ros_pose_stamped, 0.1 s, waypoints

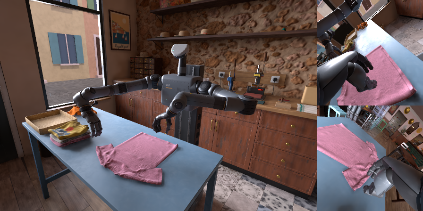R 670 -204 112, 1 2 -100, 6 100 2, 33, tips 17 22 123, 26 71 125, 6 71 125, -15 71 121. L 414 104 130, 0 1 -100, -12 99 1, 33, tips 17 -22 124, 26 -71 124, 6 -71 124, -15 -71 121. Base. Camera 1138 623 562, -76 -58 -30, -61 79 2
right_pose: {position: {x: 0.6702, y: -0.2040, z: 0.1122}, orientation: {x: 0.030, y: 0.999, z: 0.009, w: 0.007}}
right_gripper: {position: 0.0327}
right_thumb: {thumb_x: 0.0170, thumb_y: 0.0220, thumb_z: 0.1234}
right_index: {index_x: 0.0257, index_y: 0.0711, index_z: 0.1247}
right_middle: {middle_x: 0.0056, middle_y: 0.0712, middle_z: 0.1247}
right_ring: {ring_x: -0.0147, ring_y: 0.0711, ring_z: 0.1212}
left_pose: {position: {x: 0.4142, y: 0.1043, z: 0.1304}, orientation: {x: -0.058, y: 0.998, z: 0.003, w: 0.001}}
left_gripper: {position: 0.0330}
left_thumb: {thumb_x: 0.0168, thumb_y: -0.0219, thumb_z: 0.1236}
left_index: {index_x: 0.0258, index_y: -0.0715, index_z: 0.1244}
left_middle: {middle_x: 0.0056, middle_y: -0.0714, middle_z: 0.1244}
left_ring: {ring_x: -0.0148, ring_y: -0.0714, ring_z: 0.1208}
base: {forward: 0.0000, left: 0.0000, turn_left: 0.000}

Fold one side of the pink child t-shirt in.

right_pose: {position: {x: 0.6656, y: -0.1933, z: 0.0966}, orientation: {x: 0.021, y: 1.000, z: 0.009, w: 0.008}}
right_gripper: {position: 0.0329}
right_thumb: {thumb_x: 0.0171, thumb_y: 0.0220, thumb_z: 0.1234}
right_index: {index_x: 0.0262, index_y: 0.0714, index_z: 0.1249}
right_middle: {middle_x: 0.0056, middle_y: 0.0718, middle_z: 0.1246}
right_ring: {ring_x: -0.0143, ring_y: 0.0712, ring_z: 0.1213}
left_pose: {position: {x: 0.3958, y: 0.0430, z: 0.1230}, orientation: {x: -0.067, y: 0.998, z: 0.002, w: 0.000}}
left_thumb: {thumb_x: 0.0167, thumb_y: -0.0220, thumb_z: 0.1236}
left_index: {index_x: 0.0261, index_y: -0.0714, index_z: 0.1244}
left_middle: {middle_x: 0.0056, middle_y: -0.0715, middle_z: 0.1244}
left_ring: {ring_x: -0.0147, ring_y: -0.0709, ring_z: 0.1213}
